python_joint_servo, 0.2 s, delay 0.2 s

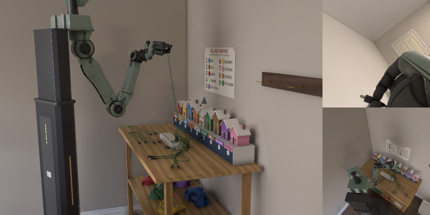R joints 20 22 139 -76 -74 87, 428 -371 598, 52 -85 -8, -76 -51 41, 0, tips 23 43 129, 25 66 132, 8 54 76, -13 51 67. Torso joints 691. Base. Camera -1096 -1793 613, 70 69 -17, 70 -71 -2
arm.servo_j([0.356, 0.377, 2.426, -1.334, -1.299, 1.515])
arm.gripper.move(0.000)
arm.move_thumb(0.023, 0.043, 0.129)
arm.move_index(0.025, 0.066, 0.132)
arm.move_middle(0.008, 0.054, 0.076)
arm.move_ring(-0.013, 0.051, 0.067)
torso.move(0.691)
base.move(0.000, 0.000, 0.000)

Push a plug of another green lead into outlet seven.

arm.servo_j([0.350, 0.495, 2.387, -1.391, -1.284, 1.686])
arm.move_thumb(0.025, 0.056, 0.122)
arm.move_index(0.028, 0.052, 0.123)
arm.move_middle(0.008, 0.054, 0.075)
arm.move_ring(-0.013, 0.052, 0.067)
